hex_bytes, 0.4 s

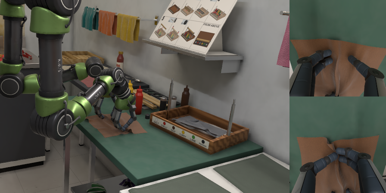R -41 518 1249, -1 100 -1, -84 -1 -54, 0, tips 0 -8 138, 12 4 141, -12 8 141. L -131 515 1385, -1 100 0, 85 1 53, 39, tips 0 35 145, 12 -24 146, -12 -19 147. Base. Camera 532, 3 28 96, 100 -10 0

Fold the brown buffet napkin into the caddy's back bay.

7FF7FE831800800800FFF8008397F78007C27F78007B97FB80080780F800800800C518007937E98008447EE8008337E3800800800
